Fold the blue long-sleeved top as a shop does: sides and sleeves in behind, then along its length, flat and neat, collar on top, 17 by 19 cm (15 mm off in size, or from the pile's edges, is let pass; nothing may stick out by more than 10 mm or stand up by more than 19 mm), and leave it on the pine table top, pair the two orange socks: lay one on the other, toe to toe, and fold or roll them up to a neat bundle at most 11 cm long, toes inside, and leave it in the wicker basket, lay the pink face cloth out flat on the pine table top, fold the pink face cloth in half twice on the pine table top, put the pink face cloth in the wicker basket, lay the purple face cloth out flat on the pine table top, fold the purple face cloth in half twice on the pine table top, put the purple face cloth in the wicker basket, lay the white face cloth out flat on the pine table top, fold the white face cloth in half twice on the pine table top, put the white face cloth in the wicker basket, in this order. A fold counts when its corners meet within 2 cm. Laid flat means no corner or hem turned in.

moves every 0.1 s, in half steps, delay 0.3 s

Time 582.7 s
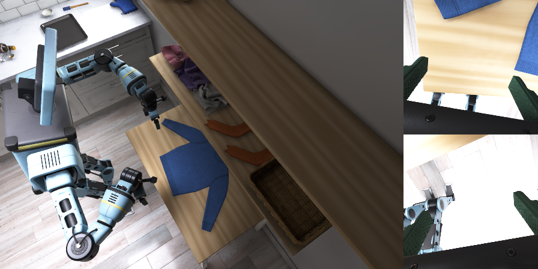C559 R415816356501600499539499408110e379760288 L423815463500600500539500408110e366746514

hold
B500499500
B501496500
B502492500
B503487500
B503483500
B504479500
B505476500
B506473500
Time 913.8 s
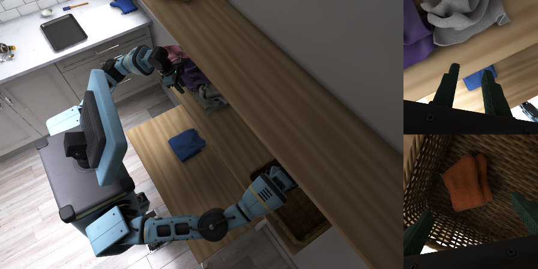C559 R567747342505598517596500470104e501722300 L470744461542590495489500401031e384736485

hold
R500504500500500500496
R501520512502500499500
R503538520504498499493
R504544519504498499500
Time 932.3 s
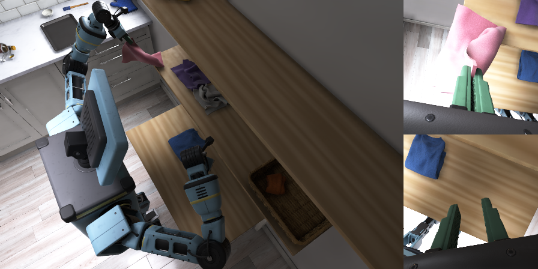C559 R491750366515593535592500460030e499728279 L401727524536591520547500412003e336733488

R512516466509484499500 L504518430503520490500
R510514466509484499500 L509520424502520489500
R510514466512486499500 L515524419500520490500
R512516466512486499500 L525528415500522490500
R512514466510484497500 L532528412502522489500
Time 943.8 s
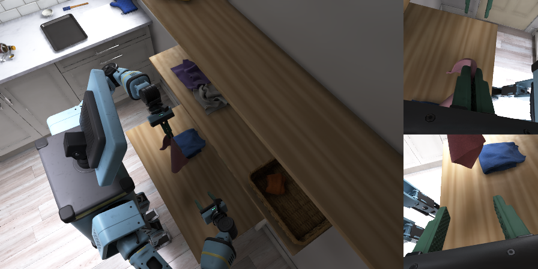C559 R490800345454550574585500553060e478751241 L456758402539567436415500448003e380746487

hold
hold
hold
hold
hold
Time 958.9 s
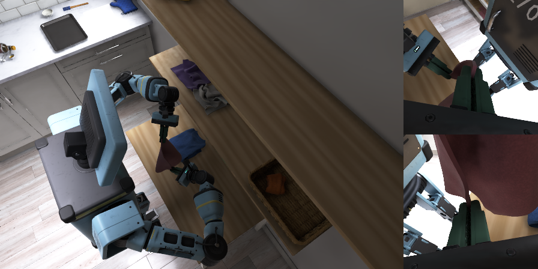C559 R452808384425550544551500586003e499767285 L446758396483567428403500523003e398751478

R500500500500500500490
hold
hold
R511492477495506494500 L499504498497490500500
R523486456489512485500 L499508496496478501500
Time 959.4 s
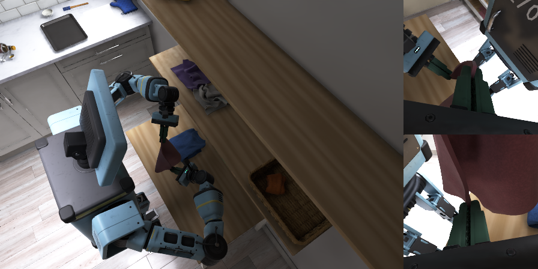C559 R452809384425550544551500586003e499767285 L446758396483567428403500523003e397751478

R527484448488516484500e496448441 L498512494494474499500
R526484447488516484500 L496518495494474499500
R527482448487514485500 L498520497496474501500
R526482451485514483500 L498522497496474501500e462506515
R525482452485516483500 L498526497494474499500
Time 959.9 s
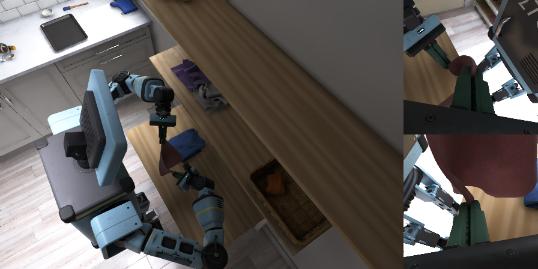C559 R457806375435560547559501581003e498760276 L446761395495565424400501508003e393753481

R525482452487516485500 L496528495494474499500
R523482454487514485500 L498530494497472500500
R523480454484514485500 L501534492497472500500
R523478454481516484500 L501540487497472500500
R521478455481516487500 L501544484496472498500
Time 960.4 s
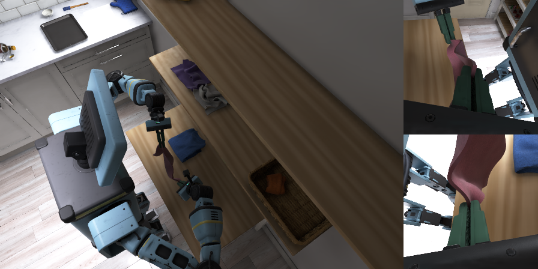C559 R464801362452574547570501571003e493749261 L445768394514561422401500483003e382757485

R520476453481516487500 L503548480496472498500
R519476454482516486500 L505552479497472500500e490516500
R520476456482514486500 L503556478499472498500e495522496
R519478461483514487500 L502554479498474497500e500532493
R511486477490510493500 L502534486e501526494
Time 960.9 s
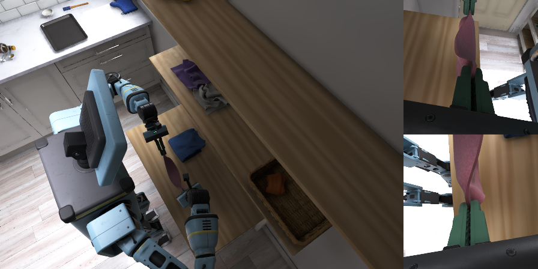C559 R470794349470587539580501559003e488744251 L446780390535559427410500457003e375761486

R504496492 L502510496500494500500
hold
hold
hold
hold
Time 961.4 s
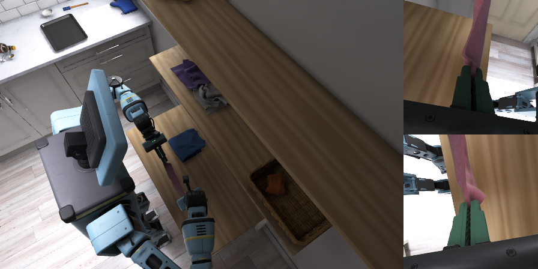C559 R473790342480593532585500552003e484741247 L446789386546557432417500445003e375767485

hold
hold
hold
hold
hold
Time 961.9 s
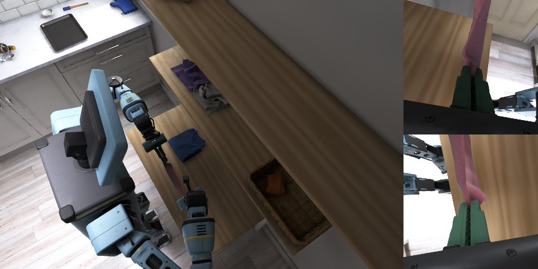C559 R473790342480592532585500552003e484741247 L446789386545557432417500445003e375766485

hold
R494522495497500500500 L493526498
R490544493496500498500 L489550495501500502500
R495552496 L496556498505496504500
R507550502499500498500e506506508 L505552504508494504500
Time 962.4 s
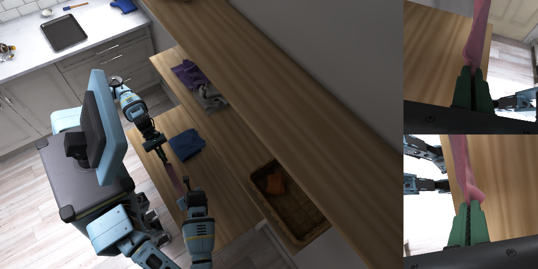C559 R473791342480593532585500553003e484741247 L446789386546557432417501445003e375766485

R520550510499500498500 L517550510506492505500
R527548517498502497500 L527550517508490507500
R529548519496502498500 L529550519510486507500
R530546518 L529548519510484507500
R529544516498500497500 L530544518508484507500
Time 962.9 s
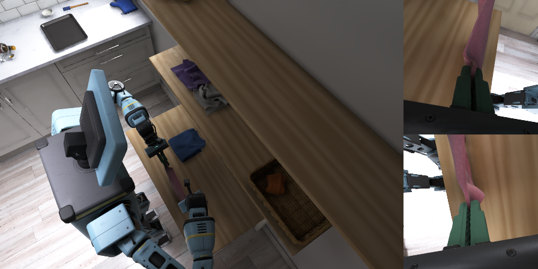C559 R475805343481594530585500553003e486744249 L448804387546562437419500441003e374773483

R527544517498500497500 L530544518508482507500
R531542519496500498500 L530544520509482509500
R531542519 L530542520509484509500
R531542519498500497500 L531542519509484509500
R531542519498502497500 L531542519510482507500
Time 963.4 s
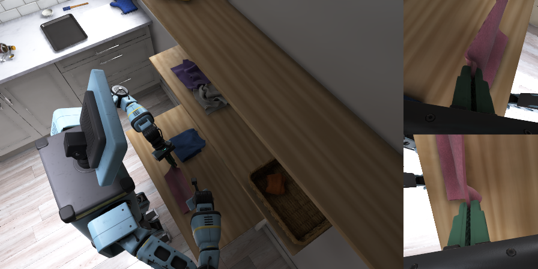C559 R482818348483595527585501553003e491748257 L456817392550570449429499430003e378779479

R531540519498502497500 L531542519509482509500
R534540520498500497500e515510534 L533542521507482510500e525508484
R534542520496500498500e514510537 L534540522507482510500
R535540521e512514536 L534538522507482510500
R534540520498500497500 L534538522508482511500
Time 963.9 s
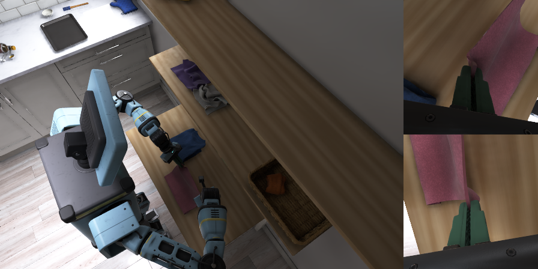C559 R491829353485596524585500553003e496752266 L465829397550578463441500419003e384784475

R534540520498500497500 L533538521508482511500
R534538520496502498500 L534536520505482511500
R535538521496502498500 L535536521505480511500
R536538523498500497500 L536536523507480512500
R536536523498500497500 L535536524508480514500
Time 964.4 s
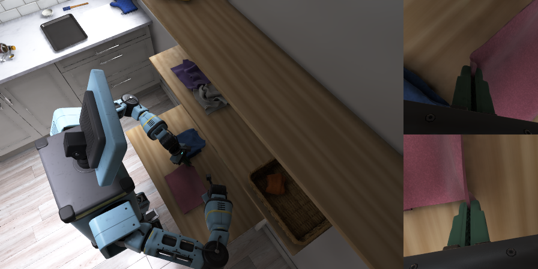C559 R501841359486597521585500553003e499756276 L474840403547585476455500411003e391786469

R538534522 L535532521505478514500
R535532521498500497500 L533530521504478512500
R521520515 L519518513503488508500
R506506505499502498500 L506506505502496503500
hold
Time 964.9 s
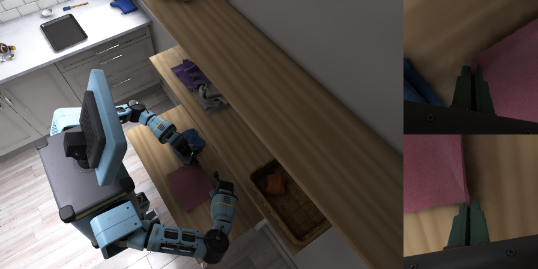C559 R511851365488598519585501553003e500762287 L484850409538592489473499404003e400788461

hold
hold
hold
L500502500
L501502502
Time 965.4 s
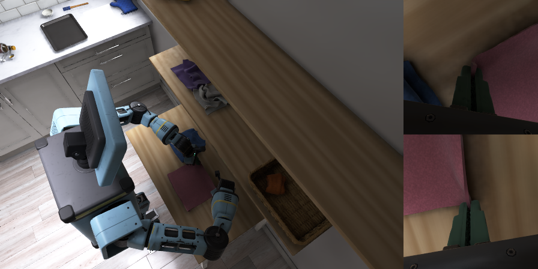C559 R513852366489598518585500552003e500764291 L486851410536593491477500403003e403789459

hold
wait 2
R504500502500500500510 L501500504500500500510
R508500504500500500513 L502500506500500500513
R508500504 L503500510
R508500504500500500507 L503500510500500500507
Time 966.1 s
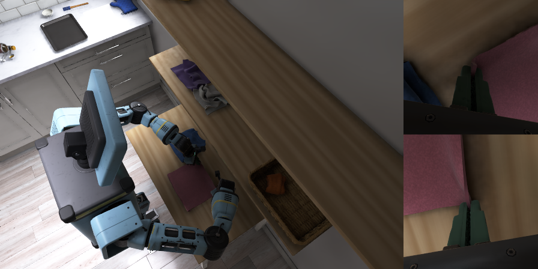C559 R513852366489598518585500552003e500764290 L486852411536593491477500403003e403789459

R511496505 L504496512
R512494503500500500507e503492508 L505492514500500500507
R512490503 L505488514
R508486501 L504486512
R499484496500504500500 L496484505502508503500
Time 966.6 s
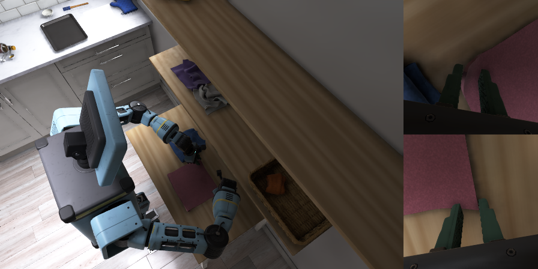C559 R515852367489598518585500552023e500764292 L487851413536593491477500403023e402788459

R490484490499508498504 L488484497503516508504
R480482483499508498500 L480482490501520509500
R472480478498508501500 L476480488503520508500
R469480478498508501500 L472478486504520509500
R469478478497508500503 L472476486503520510503e507478510
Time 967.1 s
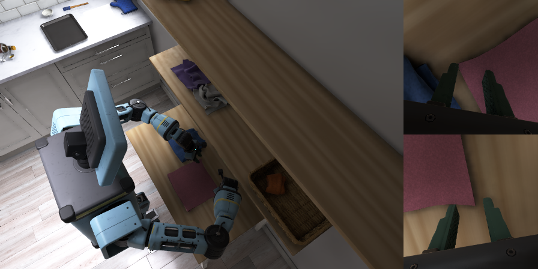C559 R516848367490598518587500550034e501761291 L486847415533594490471500404034e403785461

R472476478497508500500 L474474484504522509500e509476509
R474472482497506500500 L474474484506524508500e509478506
R476470480496504498500 L475472483506524508500
R477466482496504498500 L475470483506524508500
R475464483497504500500 L474466482505524506500
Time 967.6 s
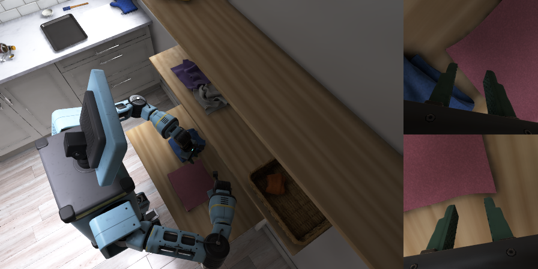C559 R508842361492598517590500543037e500757282 L479841411524596488452501412037e404780464

R475460483497504500500e497476480 L473464480503524508500
R475458483497504500500e496474481 L473462480504524509500
R478460484497504500500 L476464480506524508500
R487474489497502500500 L486476488504516505500
hold
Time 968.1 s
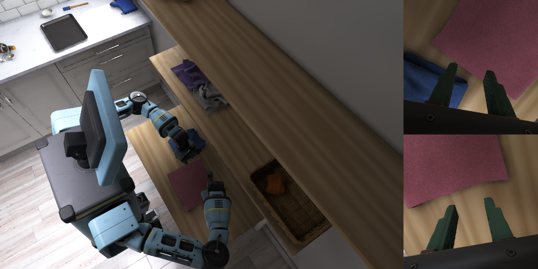C559 R501833356494599515592500539037e499752276 L472832406514598488433501425037e406775465

L500500500
hold
hold
R500498500
hold
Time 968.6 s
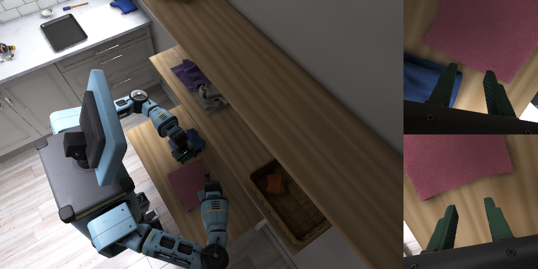C559 R498827353495599513593500537037e499749273 L468827404509599489425500434037e408771464

R501498502 L500500497
hold
hold
hold
R508526514499494498497 L519526506503506500497
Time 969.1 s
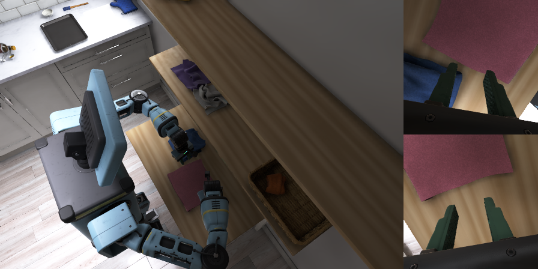C559 R498827354495599513593500537037e499749273 L468827403509599489425500434037e409771464

R517552527496488498492 L537552510504512502492
R520562530494486499500 L541560512505514504500
R518556529495486496496 L538556512505514504496
R515550524495486496500 L531552509505514504500
R513548521496486498497e505518544 L529548509504514502497
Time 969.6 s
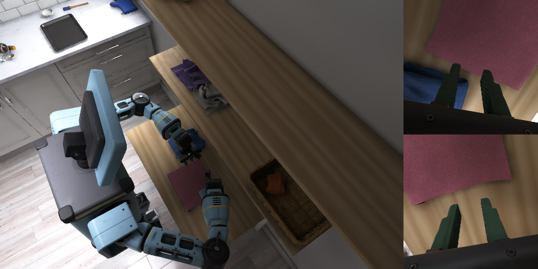C559 R501834357495599510590501543029e500752278 L473835404507599491421500438029e411773461

R513544518498492497500 L524542510503510500500
R512542516499496498497 L521540509503504500497
R508538514 L520536507
R507534512500500500497 L516534505500500500497
R508530511 L514532505
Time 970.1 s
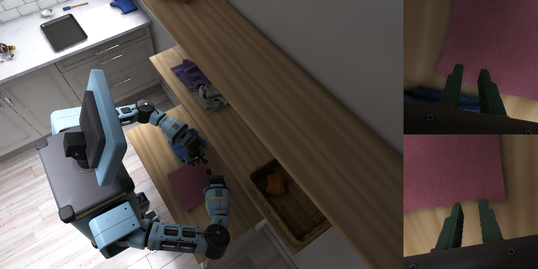C559 R505848364496600506585500552019e501758291 L482848407504600494415500448019e416777453

R507528510 L511528505
R504516505 L507516502
hold
hold
hold
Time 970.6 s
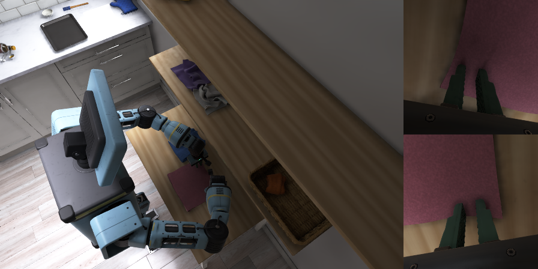C559 R507856366496600506585501553016e501764297 L486857409503600494415500448016e417781447

hold
hold
R500502500
hold
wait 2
R511500505 L507502502
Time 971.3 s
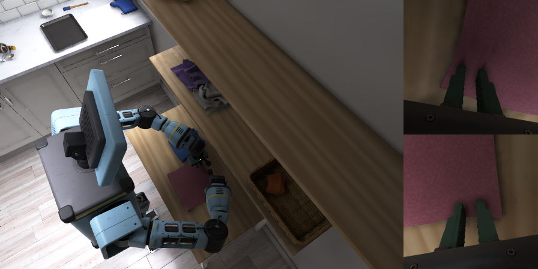C559 R507857366496600506585501553016e501764297 L486857409504600494415500448016e418781446

R521500509 L515502507
R524502510 L519502509
R523502511 L519502509
R523500511 L519500509
R523500511 L519500509
R523502511 L519502509
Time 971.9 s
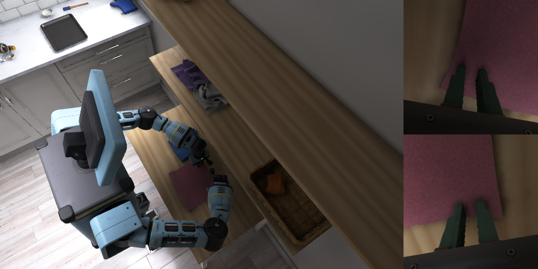C559 R510857368496600506585501553016e501765299 L488857410503600494415500448016e419781445

R523502511e502498516 L519502509
R523502511e502496516 L519502509
R525502511 L519502509
R525502511 L520500507
R521502509 L518500507
